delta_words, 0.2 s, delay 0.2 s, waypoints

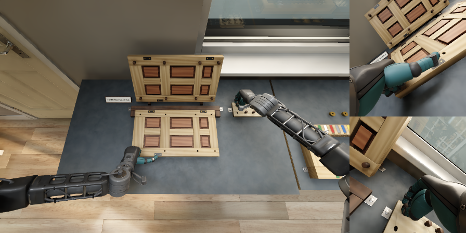R 348 741 366, 0 100 0, 0 0 100, 5, tips 15 35 124, 24 56 126, 6 54 125, -10 42 56. L -182 768 86, 0 100 3, -1 3 -100, 0, tips 109 -41 66, 20 -42 64, 5 -38 64, -10 -38 59. Base. Head 0 69. Camera 786, 0 93 36, 100 0 0

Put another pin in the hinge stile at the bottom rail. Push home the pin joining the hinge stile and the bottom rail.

R left 42 up 43 near 15 close 5t500507498i499496499m500498499r500500500 L left 1 down 10 near 5 tipnear 1t500500500i500501500m499494504 B500500500 E500500
